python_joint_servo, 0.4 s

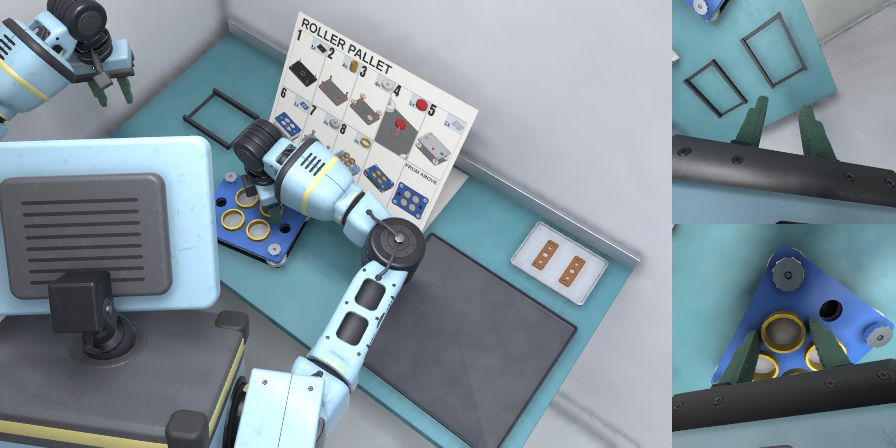R joints 115 25 -80 89 85 -98 125, 550 -112 48, 0 -1 -100, -88 -47 0, 57. L joints 142 19 -90 53 102 -107 -126, 627 180 251, 0 0 -100, -29 96 0, 36. Torso joints 361. Base. Camera -142 -366 1231, 49 9 -87, 14 -99 -2
right.servo_j([2.012, 0.444, -1.404, 1.552, 1.487, -1.703, 2.179])
right.gripper.move(0.057)
left.servo_j([2.473, 0.323, -1.568, 0.927, 1.783, -1.876, -2.206])
left.gripper.move(0.036)
torso.move(0.361)
base.move(0.000, 0.000, 0.000)

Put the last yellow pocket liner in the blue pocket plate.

right.servo_j([2.143, 0.428, -1.368, 1.519, 1.596, -1.798, 2.181])
left.servo_j([2.474, 0.323, -1.568, 0.926, 1.783, -1.877, -2.206])
